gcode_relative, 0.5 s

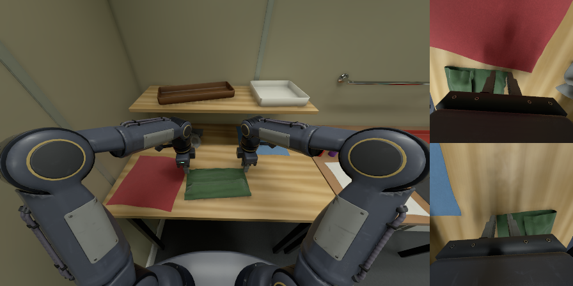R 466 -136 31, 0 0 -100, -100 -6 0, 25. L 458 125 32, 0 0 -100, 100 6 0, 25. Base. Head 0 42. Camera 56 0 550, 74 0 -67, 0 -100 0

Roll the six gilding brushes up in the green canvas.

T1 G91 G1 X1.3 Y-0.1 Z-11.8
T2 G91 G1 X5.0 Y0.3 Z-11.8
